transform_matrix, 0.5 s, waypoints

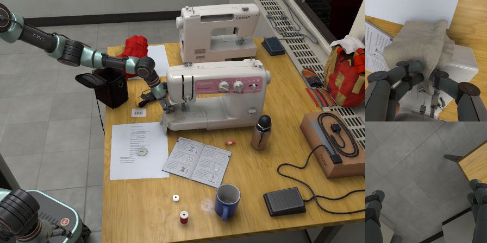R 656 -237 1124, 0 0 -100, 0 100 0, 126, tips 0 -75 146, 12 74 147, -12 74 147. L 572 568 940, 41 11 -90, -61 77 -18, 2, tips 0 8 143, 12 -14 144, -12 -10 147. Camera 1112 -395 1984, -31 63 -72, 89 46 2
right matrix: -1.000 0.000 -0.002 0.656 0.000 1.000 -0.001 -0.237 0.002 -0.001 -1.000 1.124; gripper: 0.126; thumb: 0.000 -0.075 0.146; index: 0.012 0.074 0.147; middle: -0.012 0.074 0.147
left matrix: -0.680 -0.605 0.414 0.572 -0.622 0.775 0.111 0.568 -0.388 -0.182 -0.904 0.940; gripper: 0.002; thumb: 0.000 0.008 0.143; index: 0.012 -0.014 0.144; middle: -0.012 -0.010 0.147

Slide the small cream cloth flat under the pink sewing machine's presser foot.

right matrix: -1.000 0.000 -0.001 0.656 0.000 1.000 -0.001 -0.238 0.001 -0.001 -1.000 1.123
left matrix: -0.681 -0.608 0.408 0.571 -0.623 0.774 0.114 0.567 -0.385 -0.177 -0.906 0.935; gripper: 0.030; thumb: 0.000 0.036 0.149; index: 0.012 -0.012 0.147; middle: -0.012 -0.011 0.147
